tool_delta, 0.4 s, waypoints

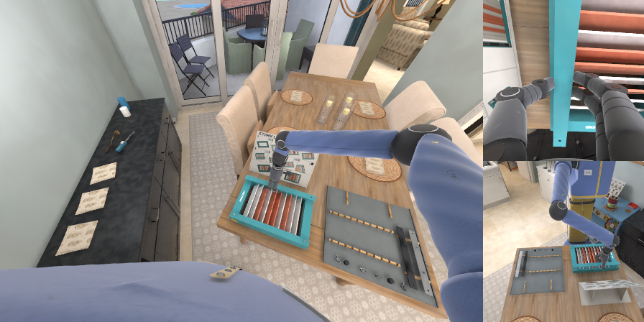R 196 871 552, 1 100 -1, -37 -1 -93, 28, tips 0 -26 176, 15 24 178, -15 24 178. Base. Camera 975, 0 76 65, 100 0 0

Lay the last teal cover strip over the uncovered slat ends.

R501495502500500500485t500521491i500483494m500482494 B500500500
